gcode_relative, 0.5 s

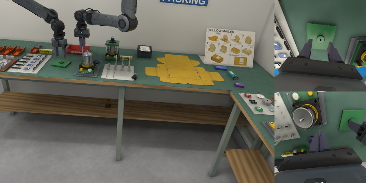R 226 49 955, 0 0 -100, -1 100 0, 6. L 242 212 870, 0 0 -100, -25 -97 0, 50. Base. Camera -1240 -282 1501, 86 -5 -51, 0 -100 9

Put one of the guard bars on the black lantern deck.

T1 G91 G1 X-8.3 Y0.5 Z-8.1 A0.0 B0.0 C0.0 S0.0
T2 G91 G1 X0.0 Y0.0 Z0.0 A0.1 B0.1 C0.1 S49.9
